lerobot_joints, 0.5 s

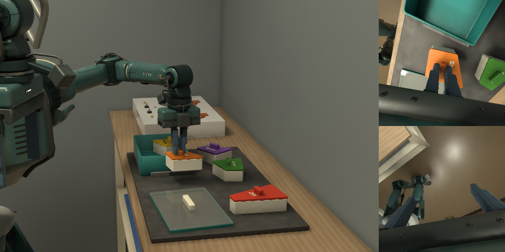R joints 21 132 -5 103 133 -98 6, 291 -442 334, 0 0 -100, 0 -100 0, 110. L joints 99 75 -94 114 -86 93 -20, 392 348 111, 0 0 -100, 87 50 0, 11. Torso joints 391. Base. Camera 643 -1170 603, -14 95 -26, 99 15 0
{"right_j1.pos": 20.6, "right_j2.pos": 132.4, "right_j3.pos": -5.3, "right_j4.pos": 103.0, "right_j5.pos": 133.3, "right_j6.pos": -97.9, "right_j7.pos": 6.1, "right_grip.pos": 100, "left_j1.pos": 98.8, "left_j2.pos": 74.9, "left_j3.pos": -93.7, "left_j4.pos": 114.4, "left_j5.pos": -85.9, "left_j6.pos": 93.5, "left_j7.pos": -20.4, "left_grip.pos": 10, "t1.pos": 391.1, "forward.pos": 0.0, "left.pos": 0.0, "turn_left.pos": 0.0}

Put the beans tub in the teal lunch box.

{"right_j1.pos": 20.7, "right_j2.pos": 132.4, "right_j3.pos": -5.3, "right_j4.pos": 103.0, "right_j5.pos": 133.3, "right_j6.pos": -98.0, "right_j7.pos": 6.0, "right_grip.pos": 100, "left_j1.pos": 104.5, "left_j2.pos": 78.0, "left_j3.pos": -93.1, "left_j4.pos": 112.5, "left_j5.pos": -82.9, "left_j6.pos": 99.0, "left_j7.pos": 20.4, "left_grip.pos": 0, "t1.pos": 390.9, "forward.pos": -0.1, "left.pos": 0.2, "turn_left.pos": 0.0}
